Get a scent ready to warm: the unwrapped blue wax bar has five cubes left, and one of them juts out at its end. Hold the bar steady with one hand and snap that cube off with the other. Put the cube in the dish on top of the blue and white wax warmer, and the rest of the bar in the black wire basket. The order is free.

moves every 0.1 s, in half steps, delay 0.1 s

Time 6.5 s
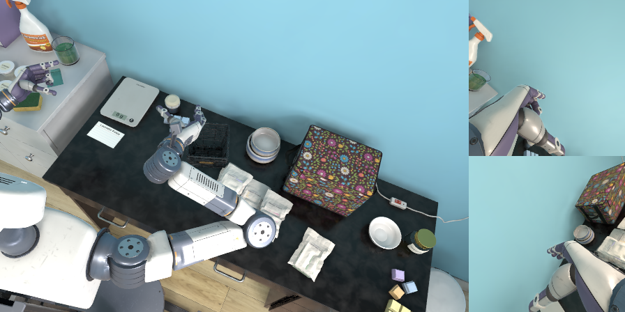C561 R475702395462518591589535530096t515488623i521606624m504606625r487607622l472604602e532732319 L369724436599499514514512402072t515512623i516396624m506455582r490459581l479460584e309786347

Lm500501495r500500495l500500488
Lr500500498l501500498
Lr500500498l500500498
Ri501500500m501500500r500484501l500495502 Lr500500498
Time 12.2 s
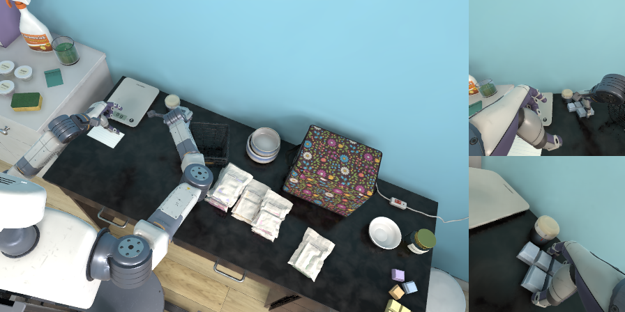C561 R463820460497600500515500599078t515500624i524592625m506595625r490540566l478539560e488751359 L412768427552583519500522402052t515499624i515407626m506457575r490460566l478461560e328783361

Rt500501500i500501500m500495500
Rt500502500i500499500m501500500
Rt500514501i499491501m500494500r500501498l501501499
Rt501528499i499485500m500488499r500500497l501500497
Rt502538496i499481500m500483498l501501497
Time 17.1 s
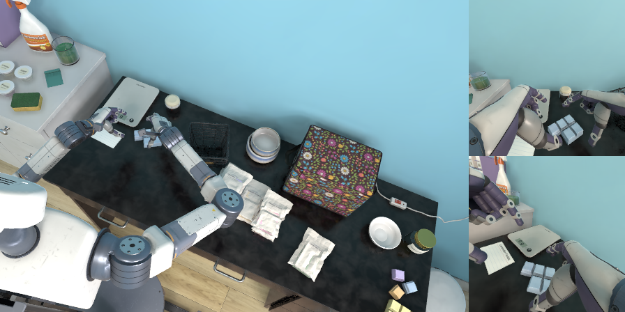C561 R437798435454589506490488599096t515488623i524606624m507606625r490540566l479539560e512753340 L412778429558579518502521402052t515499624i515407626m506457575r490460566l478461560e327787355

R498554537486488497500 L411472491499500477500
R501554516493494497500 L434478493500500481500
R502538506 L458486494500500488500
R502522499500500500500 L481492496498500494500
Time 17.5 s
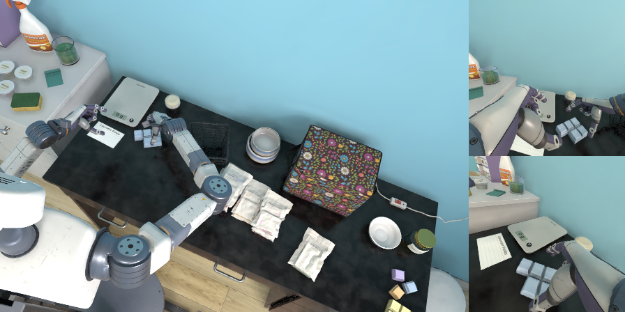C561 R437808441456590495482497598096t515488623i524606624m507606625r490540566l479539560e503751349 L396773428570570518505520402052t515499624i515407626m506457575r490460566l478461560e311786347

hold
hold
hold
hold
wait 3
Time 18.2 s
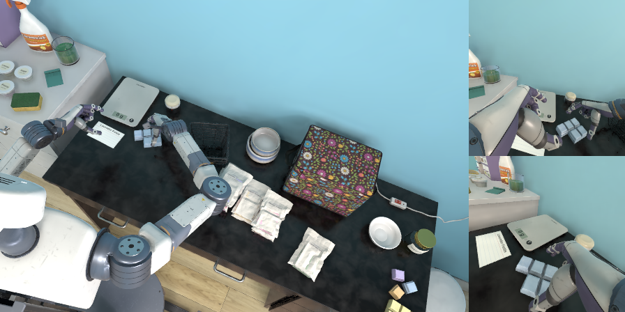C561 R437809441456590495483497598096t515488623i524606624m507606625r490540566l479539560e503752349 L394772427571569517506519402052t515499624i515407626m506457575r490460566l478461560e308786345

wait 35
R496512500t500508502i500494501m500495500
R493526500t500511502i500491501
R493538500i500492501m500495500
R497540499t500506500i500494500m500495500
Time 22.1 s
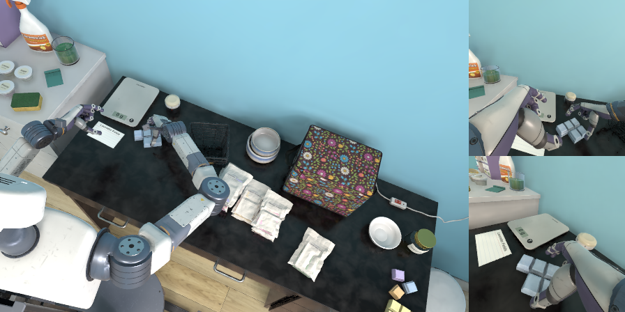C561 R436813441456590495482497598089t515496624i524598625m507602625r490540566l479539560e502754349 L394772427571569517506519402052t515499624i515407626m506457575r490460566l478461560e309786345

R499536498t500504500i500495500m500495500
R499528498t500504500i500495500m500495500
R500518500t500505500i500495500m500495500
R500508500t500505500i500495500m500495500
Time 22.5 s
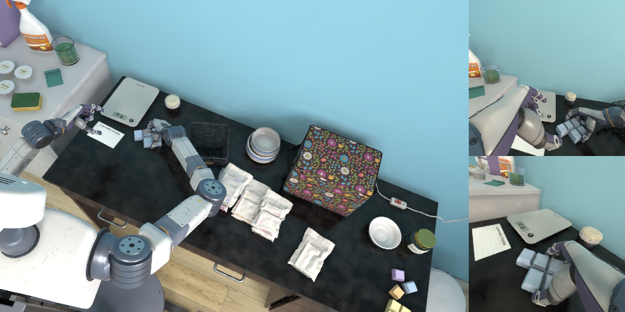C561 R435819441456590495482497598078t515501624i524593625m507596625r490540566l479539560e499757349 L394772427571569517506519402052t515499624i515407626m506457575r490460566l478461560e309786345

Rt500499500i500499500m499495500
Rt500499500m499495500
Rm499495500
Rm500495500
Rm500494500
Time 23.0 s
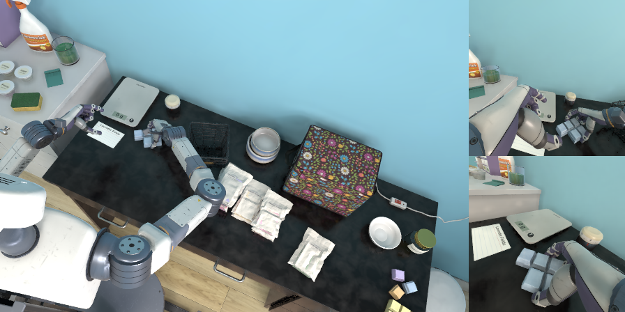C561 R435819441456590496483496598077t515500624i524592625m507593625r490540566l479539560e499757349 L394772427571569517506519402052t515499624i515407626m506457575r490460566l478461560e308786345

Rt500508501i500496501m500497501
Rt500521500i499489501m499491500r500501498l500500498
Rt501534498i499483500m499485499r500500497l501500497
Rt502536496i499482499m499483498
R502496499m499482498r500500497l501501497 L502502503
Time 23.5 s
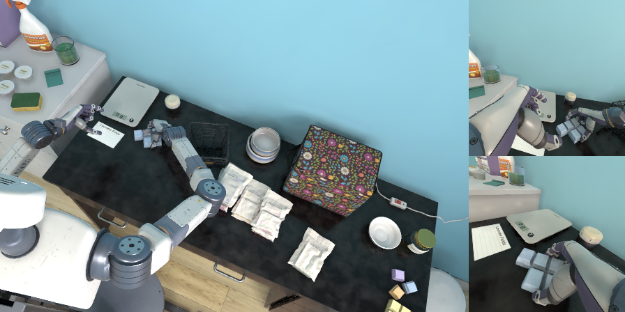C561 R435819441456590496483496598073t515503625i524590626m507591625r490540563l479539557e499757349 L394772427571569517506519402052t515499624i515407626m506457575r490460566l478461560e309786345

R502484499500500500500i499482499r500500497 L507506503
R499462498502502503500l500500498 L514512503
R495438492505504508500r500501497l500500498 L519518504
R489424479509506513500 L525524505
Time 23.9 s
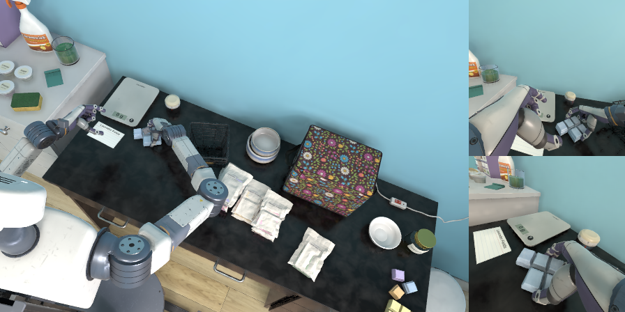C561 R435815441455589497483495599072t515503625i524590625m507591625r490540561l479540555e500756349 L396774428571569517506519402052t515499624i515407626m506457575r490460566l478461560e310787345

R479418464513508520500r500501497l500501498 L530530507e522510500
R470426453515510524500 L532530505e523510499
R467438450515510524500 L528526506e523508499
R471452455513508520500r500501498l500501498 L522520505e519508497
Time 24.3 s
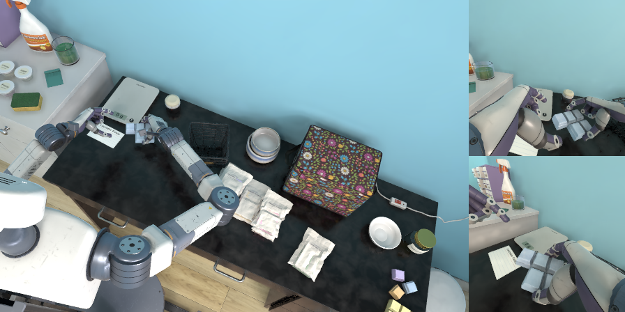C561 R430799434443582508491484598072t515503625i524590625m507591625r490541558l478541553e509754342 L402780429571569517505519402052t515499624i515407626m506457575r490460566l478461560e314789345

R479466468509506513500 L514514503e513506499
R489480483505504508500 L508508502e507504500
R494492494 Le504502500
hold
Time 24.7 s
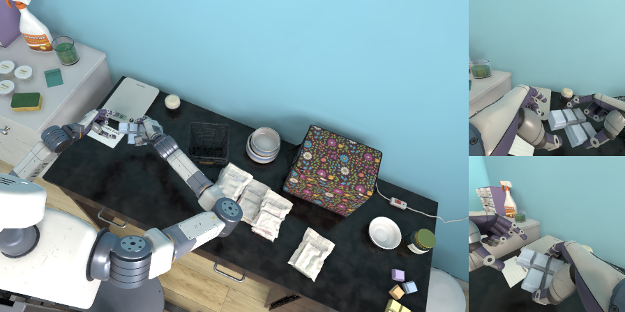C561 R426792428437576515497478597072t515503625i524590625m507591625r490542556l478542551e512759334 L405782430571569517505519402052t515499624i515407626m506457575r490460566l478461560e317790345

hold
hold
L508510502t500495500i500503500
L518518505
L525524505t500495500i500503500
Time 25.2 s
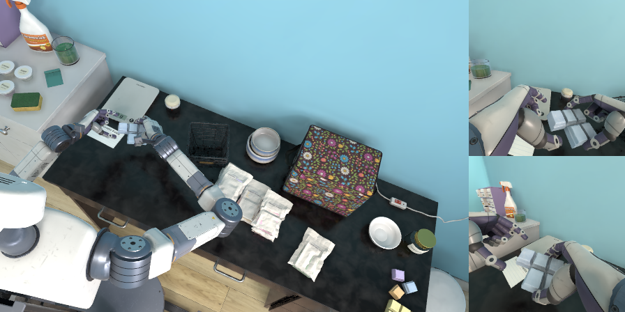C561 R426792428437576515497478597072t515503625i524590625m507591625r490542556l478542551e512760334 L405783430571569517506519402051t515498624i515408626m506457575r490460566l478461560e318790345

L528524506t500495500i500503500
L525524505t500495500i500503500
L519518504i500503500
L510510501t500496500i500504500
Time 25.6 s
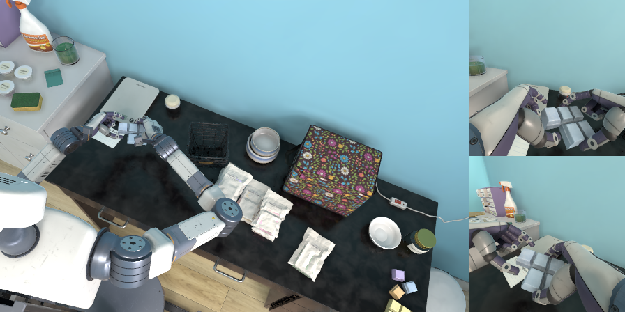C561 R426792428437576515497478597072t515503625i524590625m507591625r490542556l478542551e512760334 L411788431571569517505519402042t515492624i516412626m506457575r490460566l478461560e323792345

L503504501t499496500
Li499504500
Lt500497500i500504500
Lt500497500i500504500
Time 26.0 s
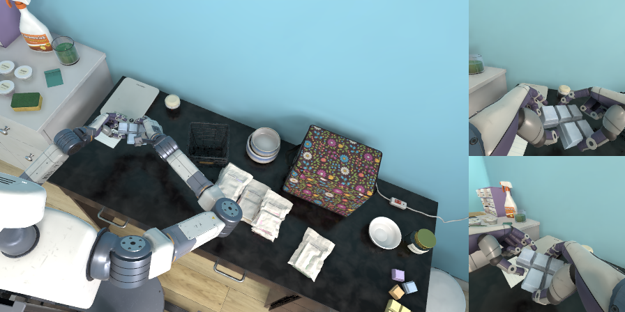C561 R426792428437576515497478597072t515503625i524590625m507591625r490542556l478542551e512760334 L412789432571569517506519402035t515487624i515417626m506457575r490460566l478461560e324792345

Lt500497500i500504500
Lt500501500i500505500
Li500505500
Li500505500
Li500506500
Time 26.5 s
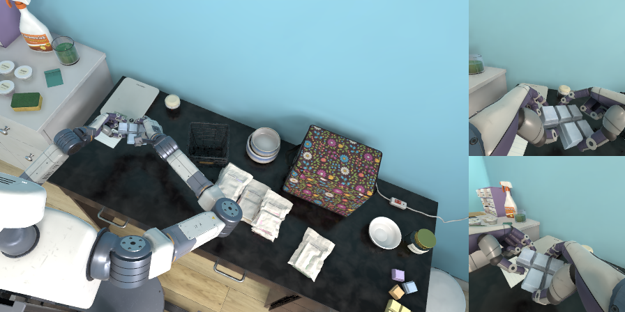C561 R426792428437576515497478597072t515503625i524590625m507591625r490542556l478542551e512760334 L412789432571569517506519402031t515486624i515423626m506457575r490460566l478461560e324792345

Lt500501500i500506500
Li500506500
Lt500496500i500504499
Lt501486499i501513497m500500498r500500499l501500498
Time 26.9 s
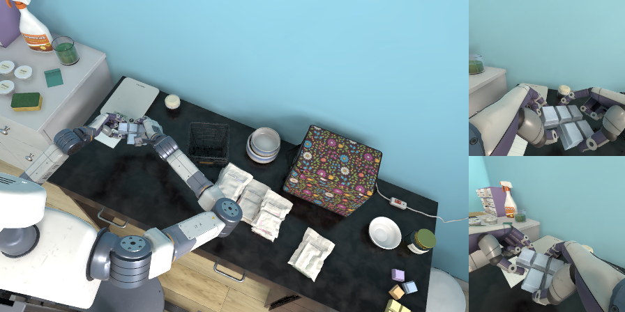C561 R426792428437576515497478597072t515503625i524590625m507591625r490542556l478542551e512760334 L412789432571569517506519402030t515487624i515428626m506457575r490460566l478461560e324792345

Lt502474495i503524492m500500497r500500497
Lt502469491i504531488m500500497l501500497
Lm500500497r500500497
Lt503469491i506532488m500500497r500500497l501500498
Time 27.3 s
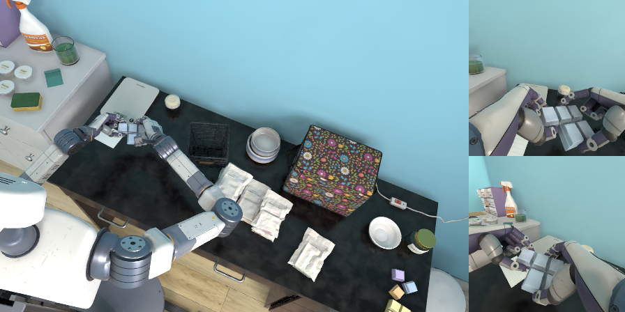C561 R426792428436576515496478597072t514503625i524589625m507590625r490542556l478542551e512760334 L412789432571569517506519402020t515479624i514432625m506456572r490460563l479461557e324792345

Lt503470491m500500497l500500498
L498500501498504501500m500500497r500500497l500500498
L497500502497512502500i506532487m500500497l500500498
L498500504494522506500m500500497r500499497l500499498
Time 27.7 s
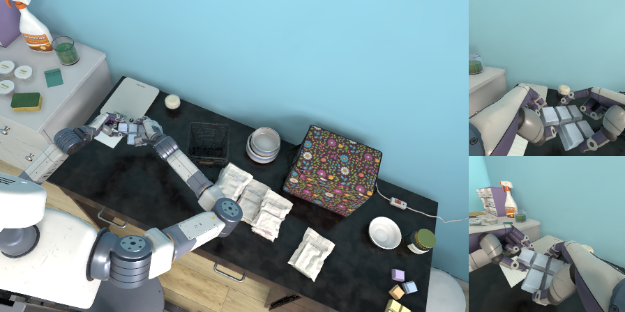C561 R426792428437576515496478597073t515502625i524589625m507590625r490542556l478542551e512760334 L412789432571569516504519402020t515480624i515432625m506456568r490460560l479460555e324792345

L499500506493530507500
L498498508492534505500m500500497r500499498l500499498
L497498507490536507500
Rt497536496m500486498r500501500 L499498506490536507500t499468490m500499498r500499499l500499498
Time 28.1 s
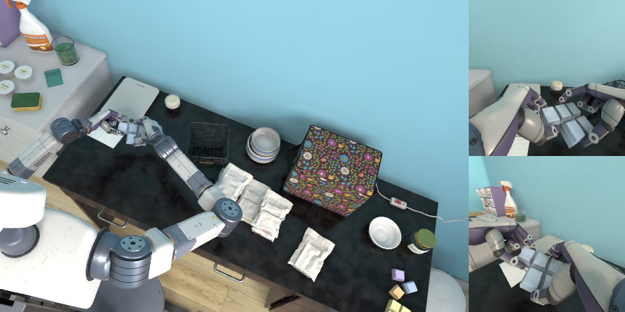C561 R426792428436576515497478598072t520502625i523589625m506589625r490542556l478542551e512760334 L412789433569572499484514402021t518480625i515433625m506456565r490459558l478459552e317785354

L499498506490536507500
Rt492537496 L499500506490538507500t496468489i506530488m500499499r500499499
Rt489537496m501488498 L499500506488540508500
Rt486537495 L500500504488540508500t493468489r499499499
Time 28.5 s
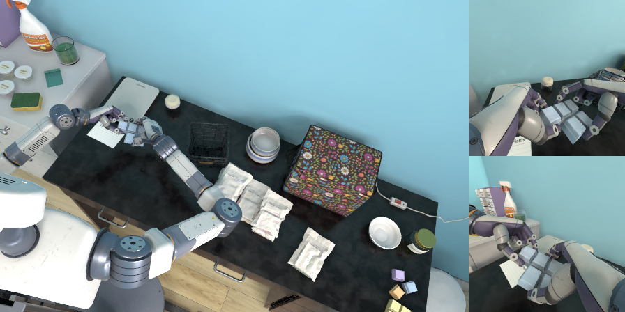C561 R426792428436576515498479598072t525501625i523589625m505587625r490543556l478542551e511760334 L411789434564574480461508408021t522481625i515433624m506455563r490458556l478458551e314776364

Rt483537495 L500498504488540508500
L501498502490538507500t490468489
Rt479537495i502484500 L500498500490534507500
Rt476537495m502490499 L499498498492526505500t488468489i506532488r500499500
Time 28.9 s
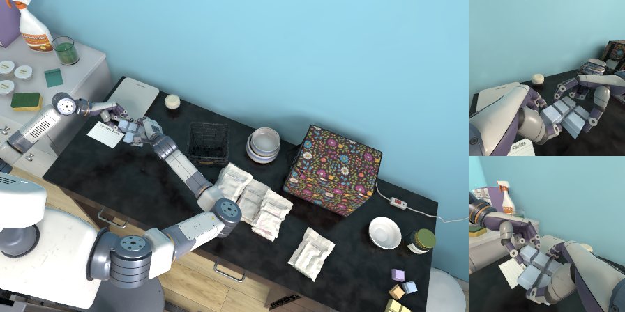C561 R426792428436575515499480598071t528501624i521589625m505586625r490543556l478542551e511761334 L412789436555575464443502418022t524481625i514432624m506455563r490458556l478458551e317770372

L500498496492518503500
R498500497504494500500t502534496m500482497 Lt501469490i506533487
R498500497t512532498m499480497 Lt508469491
Rt516532498 L500498500500502500500
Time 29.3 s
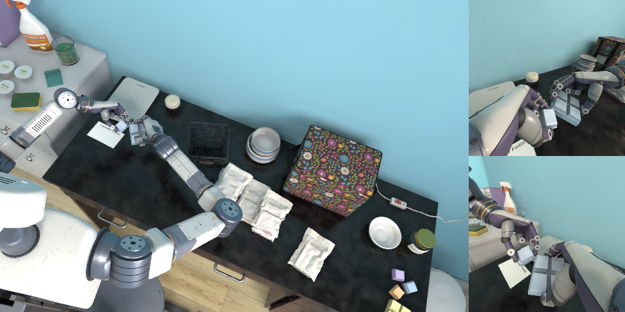C561 R427792428436576516497477597071t500505623i525588626m509593625r490543556l478542551e512760334 L411789435550575456436498423021t505481623i516433625m506455563r490457556l478458551e320768375

R499498498t514533498m498481498 Lt511467491i504530488
R509494499498502497500
R525486498494508494500 Lt510467491
R546476497491516489500t506535496i498484499m498483498 L496488498
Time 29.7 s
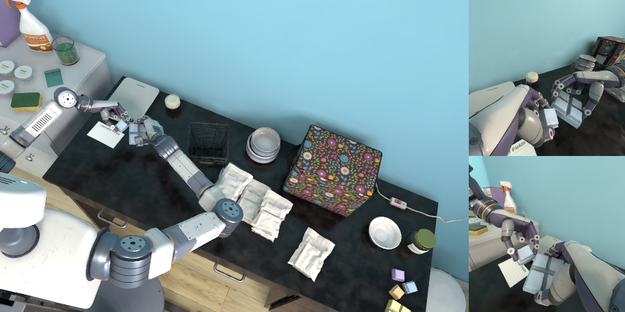C561 R428792428438577515497478598072t511503624i525589626m508591625r490543556l478542551e512759334 L411788435550575456435498424021t508480623i519433625m506455563r490457556l478458551e320768375

R562470493489522486500 L488474496t511468490
R572464494486526483500 L480458494e474482505
R575464494485528484500t506535496i498483499 L474452493
R575464494485528484500 L474448493
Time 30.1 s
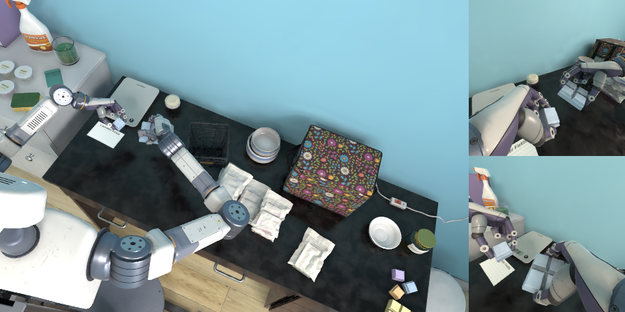C561 R441785427449584518512486598072t513503624i524590625m507591625r490543556l478542551e517756331 L408782434550575456435498424021t512480624i519432626m506455563r490457556l478458551e318766375

R575468494484526482500 L477450494
R578470495484526482500 L480456494t507468490
R577474493484526482500 L483466496
R578476495484528482500 L489480498
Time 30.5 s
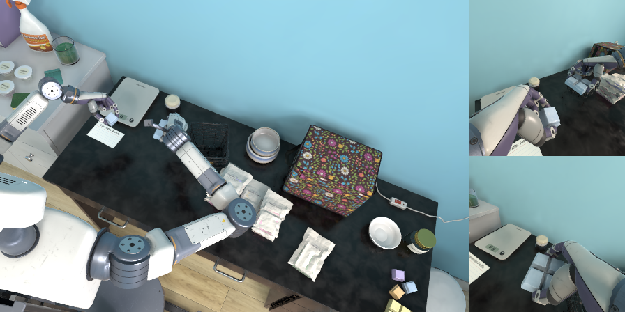C561 R458779426463591517530495595072t516503625i523590625m506590625r490543556l478542551e521749330 L404773433550575456435498424021t514480624i519432626m506455563r490457556l478458551e313763376

R576478496484528482500
R576480496484528482500
R576482496485528481500 Lt506468490i502532486
R575484494486526483500t501535496
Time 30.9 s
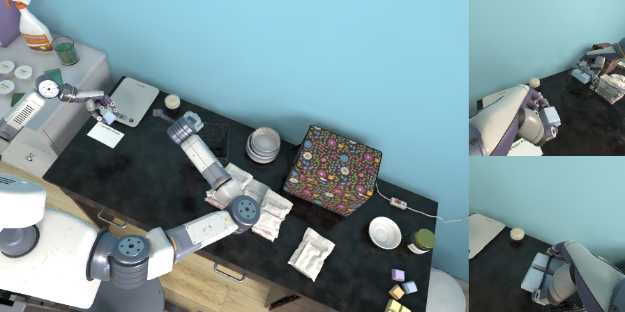C561 R474775425477597512548500588072t516503625i523590625m506590625r490543556l478542551e523743331 L403771432550575456435498424022t515480624i519432626m506455563r490457556l478458551e312762376

R576486496484526482500
R574498497485526484500 Li506530488
R567516497487524484500
R546544497491516489500
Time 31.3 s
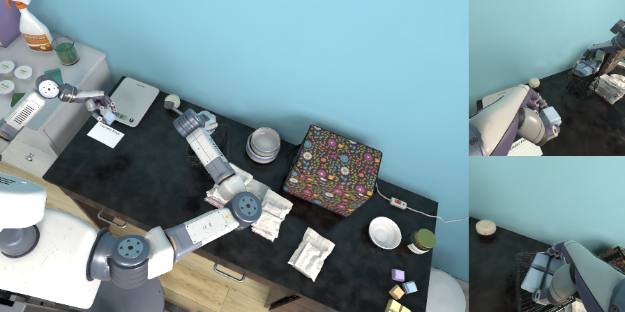C561 R490774424491599505564502577072t515503625i523590625m506591625r490543556l478542551e524738332 L403771432550575456435498424022t520481624i514432625m506455563r490457556l478458551e312762376

R521560499496508493500 Lt500468490
R504556500
R500538500
R500520500500500500500
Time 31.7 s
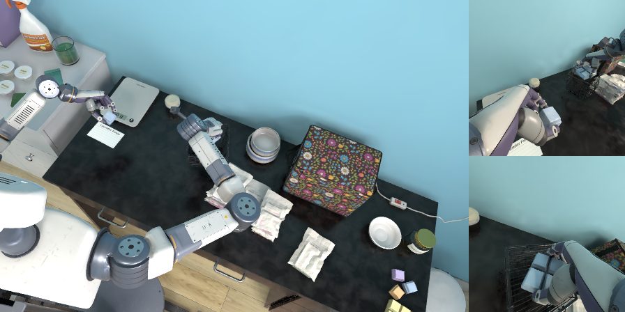C561 R495784424495600503568501574072t515503625i523590625m506591625r490543556l478542551e523741332 L403771432550575456435498424022t519481624i514432625m506455563r490457556l478458551e312762376

Lt500468490i506531487
hold
hold
R500510500498504494500 Lt499468490
